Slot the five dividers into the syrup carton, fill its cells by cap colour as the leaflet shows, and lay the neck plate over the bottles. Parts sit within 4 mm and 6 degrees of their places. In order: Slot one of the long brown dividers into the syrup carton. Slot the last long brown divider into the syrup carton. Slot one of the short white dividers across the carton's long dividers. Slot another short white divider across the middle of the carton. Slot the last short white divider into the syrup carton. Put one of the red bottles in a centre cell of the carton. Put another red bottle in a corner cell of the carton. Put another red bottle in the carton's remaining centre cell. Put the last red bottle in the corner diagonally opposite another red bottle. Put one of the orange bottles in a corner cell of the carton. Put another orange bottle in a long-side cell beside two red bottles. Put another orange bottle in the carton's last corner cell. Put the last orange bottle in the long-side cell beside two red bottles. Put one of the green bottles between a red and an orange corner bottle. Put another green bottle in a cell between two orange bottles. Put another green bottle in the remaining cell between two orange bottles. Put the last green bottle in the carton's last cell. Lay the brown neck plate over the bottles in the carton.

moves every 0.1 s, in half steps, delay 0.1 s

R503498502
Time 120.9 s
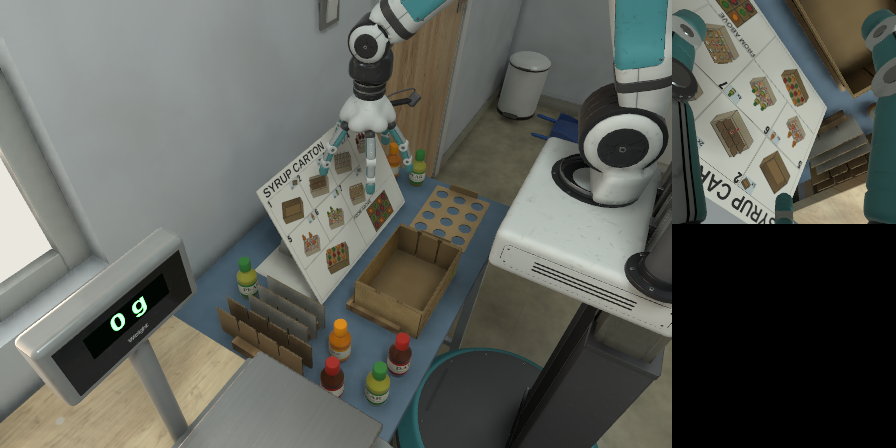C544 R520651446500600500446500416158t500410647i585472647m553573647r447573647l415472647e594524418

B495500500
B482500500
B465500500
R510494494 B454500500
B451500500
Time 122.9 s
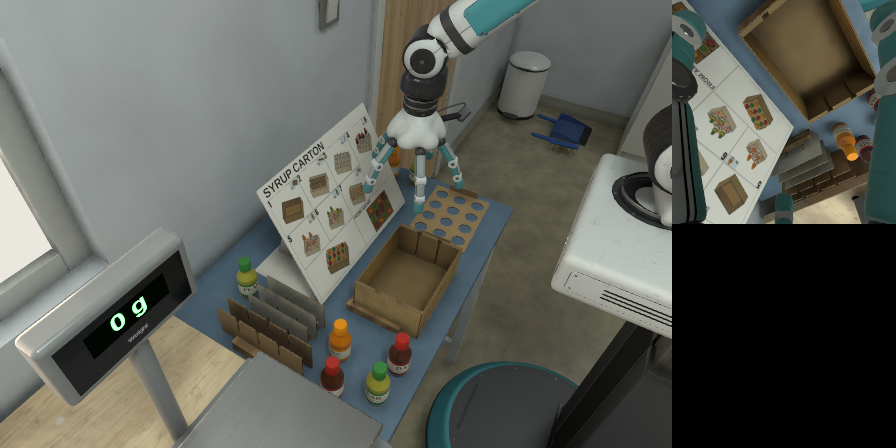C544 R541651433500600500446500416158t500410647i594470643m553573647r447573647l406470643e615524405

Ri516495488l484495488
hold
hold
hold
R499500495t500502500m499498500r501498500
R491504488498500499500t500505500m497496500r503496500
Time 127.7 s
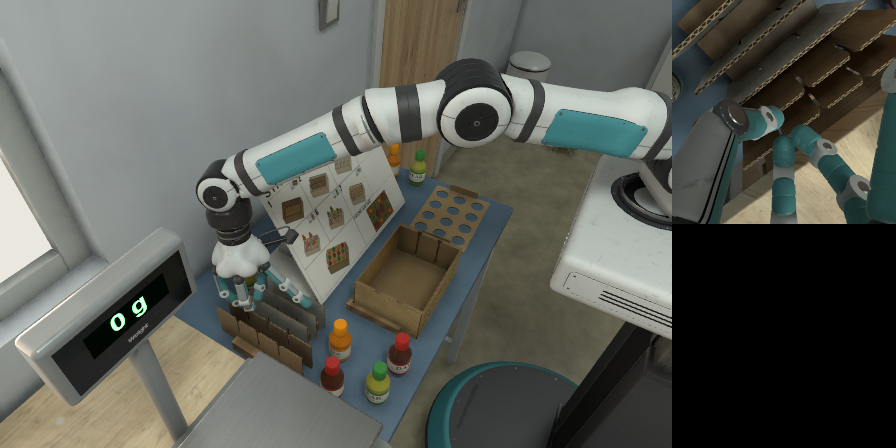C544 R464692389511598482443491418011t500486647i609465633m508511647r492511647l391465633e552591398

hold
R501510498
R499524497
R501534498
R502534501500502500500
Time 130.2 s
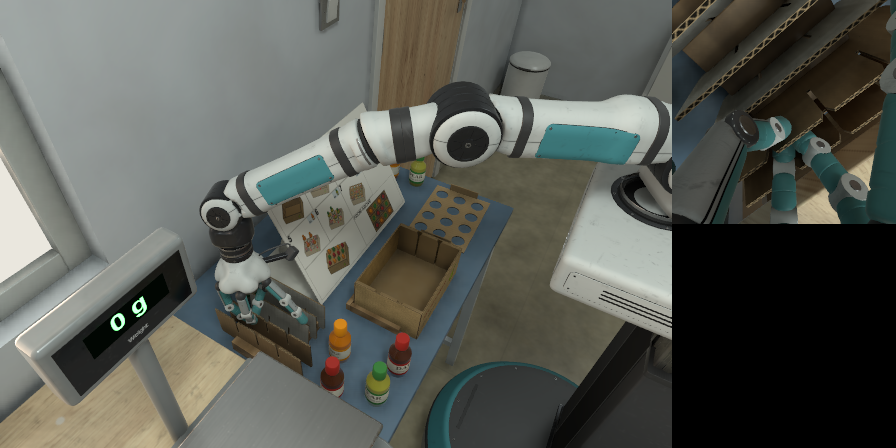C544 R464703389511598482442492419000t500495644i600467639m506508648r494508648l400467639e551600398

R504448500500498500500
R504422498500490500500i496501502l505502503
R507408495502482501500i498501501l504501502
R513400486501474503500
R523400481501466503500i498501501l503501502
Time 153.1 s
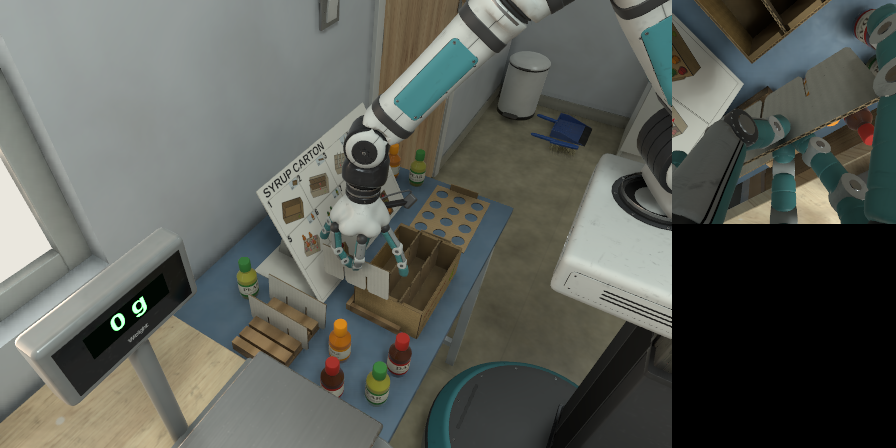C544 R517676400495599490445489417000t500494645i589471645m506507648r495507647l410471645e586538400

R596506537
R590516536498500499500
R569524529497500498500
R543528518
R521518508
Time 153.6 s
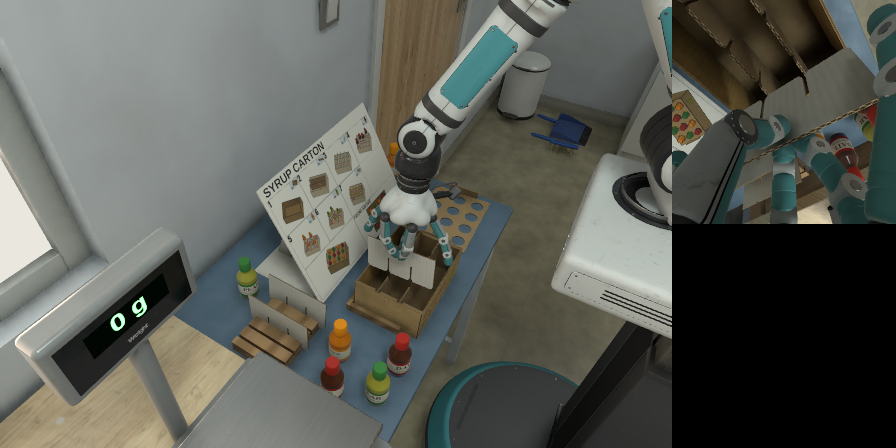C544 R538679409495599487445486417000t500494645i589471645m506507648r495507647l410470645e596532405

R508506502t501520486r515479481
hold
hold
R503500499503498502500t501520486m488486488r516478480
R503502499506498506500t501520486
R504502500507498508500t501520486
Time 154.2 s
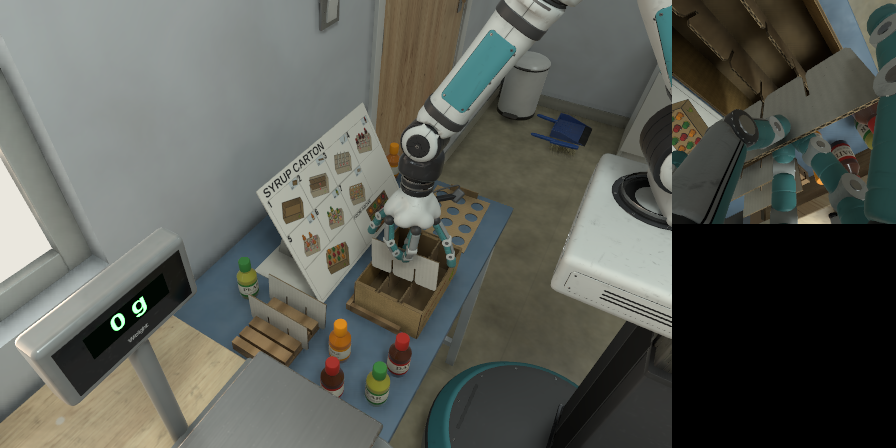C544 R539681410495599488446487417000t500494645i589471645m506507648r495507647l410470645e595532406

R504502500507498508500t501520486
R504508500506498506500t501520486
R504512500505498503500t502520486
R503518499503500502500t502520485r516478479
R503522499t502520485
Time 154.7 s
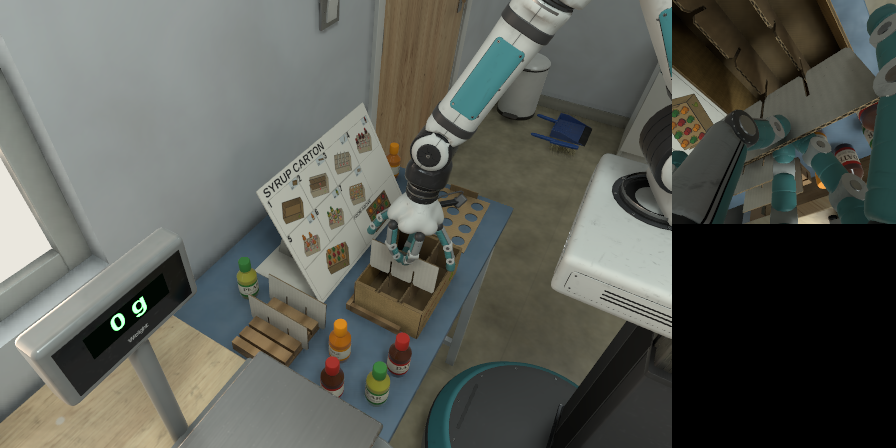C544 R540684410490599493448489415000t500494645i589471645m506507648r495507647l410470645e595532404

R503530502t502520486m488487489r516477479
R503538502t502520486
R502542501t502520486
R503544499t502520486
R504544500t502520485m489487489
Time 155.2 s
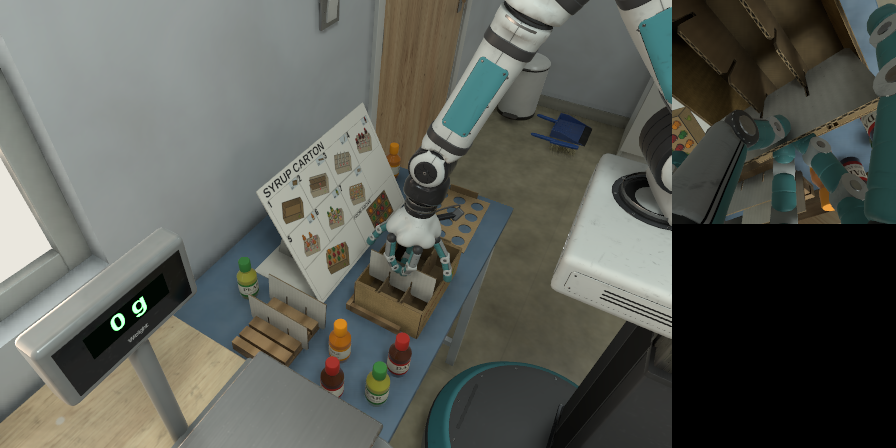C544 R539693410489599494448489415000t500494645i589471645m506507648r495507647l410470645e587537406

R503542502t502520485
R502536501t502520485r516477478
R503528499t502515490m491490493r513482485
R503516499t500505497m497497498r505493496
Rt500499500m500501500r499500500
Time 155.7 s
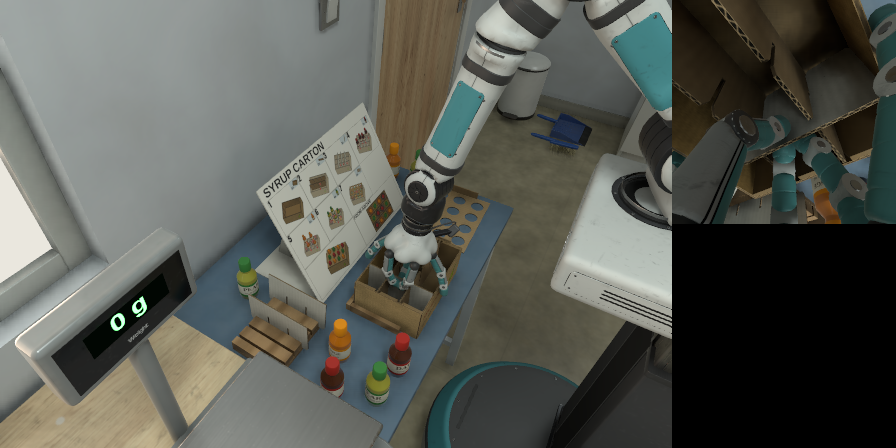C544 R540703410489599494448489415000t500494645i589471645m506508648r495507647l410470645e579545407

hold
Rt500499499m501500499r500500499
Rt500500499m501501499r500500499
Rt500498499m503502499r499502499
Rt500496500m504504500r499503500
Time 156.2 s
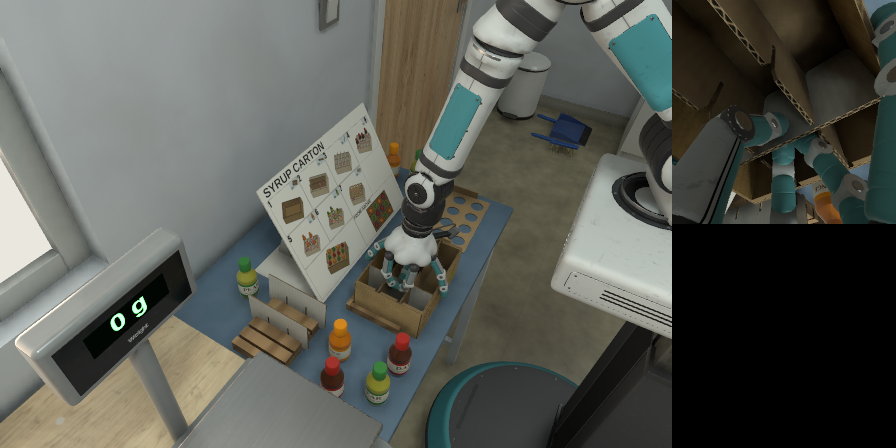C544 R540704410489599494448489415004t500492645i590471645m507509648r493508647l410470645e578545408

Rt500496500i498500501m504504500
Rt500498500m504504501
Rt500501500i497500501m505504501
Rt500501500m505504502
Ri496500502
Rm506504503
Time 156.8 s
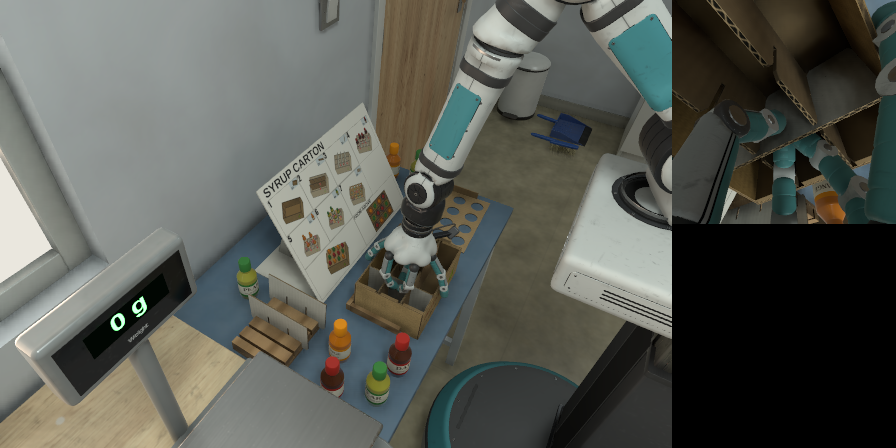C544 R540704410489599494448489416010t500489645i590471645m508512646r492511647l410470645e578545408

Ri496500502
R502496501m506504503
R503476499i495500502m507504503
R501456498m507503503
R486450492m501500501
R467456481499500497500i500501500m497497499
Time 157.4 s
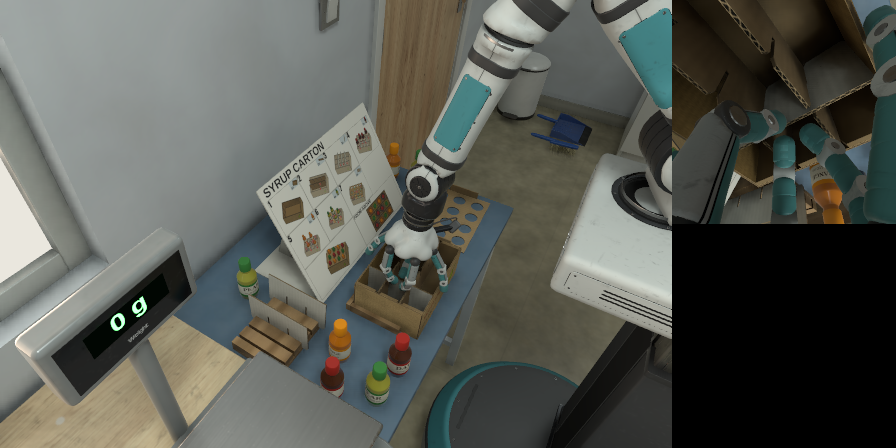C544 R539698409489599494448489415015t500489645i587471646m514515649r492511647l410470645e582542407

R440462468t500499500i510498495m495497498r500500499l492498496
R418466457499502497500t500498501i518495490l487496492
R407472453i519494488m497498498l482495488
R404480454t500498501i514495490l487496491
R401486459498502499500i511497492l490497492
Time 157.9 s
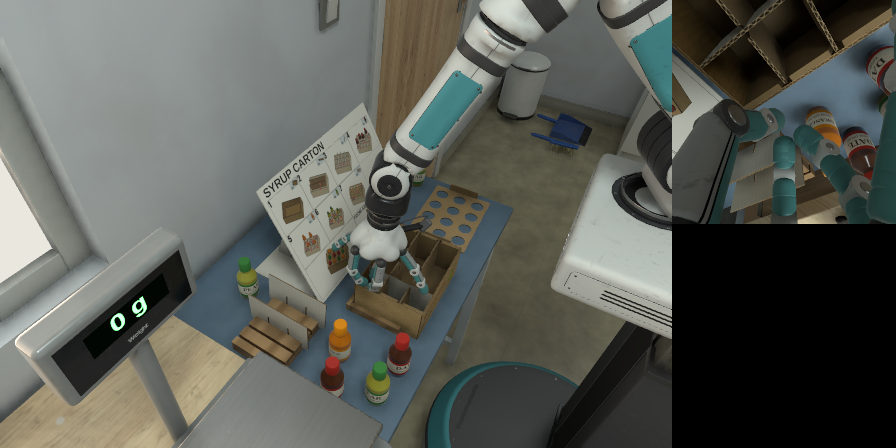C544 R520690399491599494447490416012t500487646i603466637m509512647r492511646l396466637e582541400

R398490464i507498494l494498495
R394494471498500499500i505499496
R394500480499500497500i502499498l497499498
R395510490499502497500
R402518498
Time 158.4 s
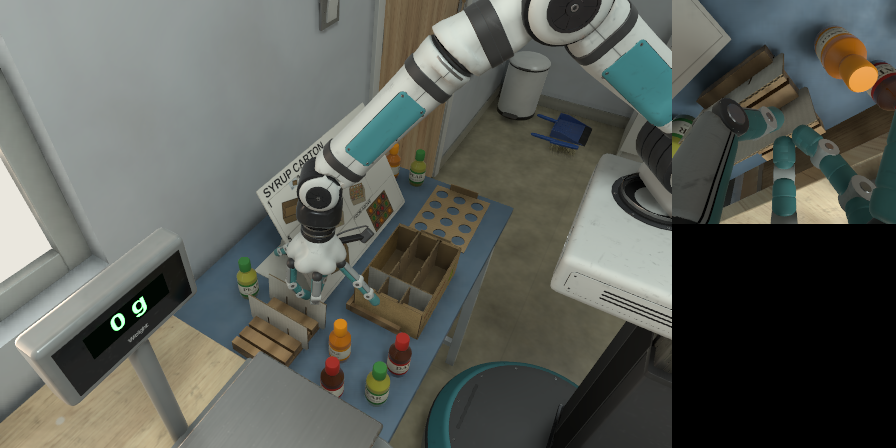C544 R491689391494600493446491416012t500486646i612464630m509512647r492511646l387464629e570553396

R425524502498502499500
R451526504l499499498
R479516504l498499498
hold
Rl497499497
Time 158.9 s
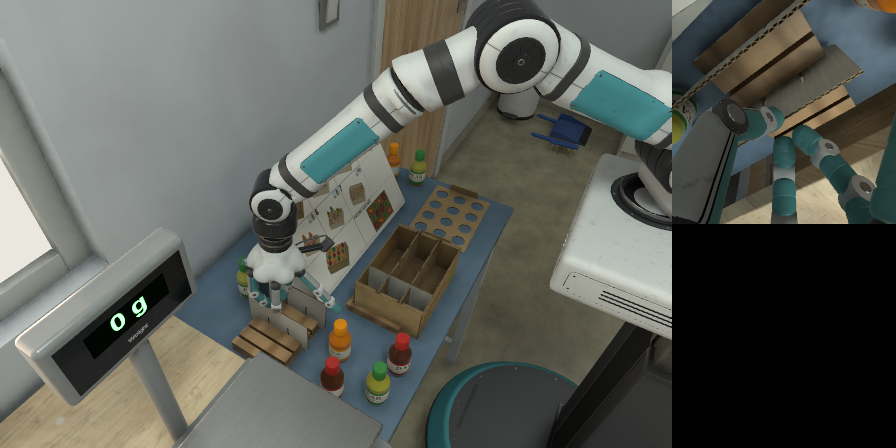C544 R476695391496600493445492417012t500486646i612463629m509512647r492511646l389464631e560569396

R503498499l499500499
R501500498
R499508495500502500500l499500499
R497516494l498499498
R499524495
